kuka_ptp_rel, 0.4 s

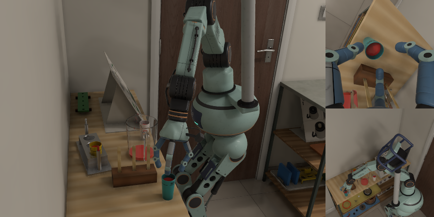R joints -58 42 84 -15 30 61, 340 567 115, 20 30 -93, 97 8 23, 66, tips 0 -41 146, 35 20 146, -35 20 147. Torso joints 269. Base. Camera 576 1390 697, -22 -89 -41, -97 23 3

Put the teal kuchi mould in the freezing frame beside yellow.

PTP_REL {A1 0.04, A2 0.61, A3 0.00, A4 -0.24, A5 -0.58, A6 0.24}
GRIP(59.5)
SET_thumb({thumb_x 0.0, thumb_y 5.1, thumb_z 0.0})
SET_index({index_x -4.6, index_y -2.7, index_z 0.1})
SET_middle({middle_x 4.4, middle_y -3.5, middle_z 0.1})
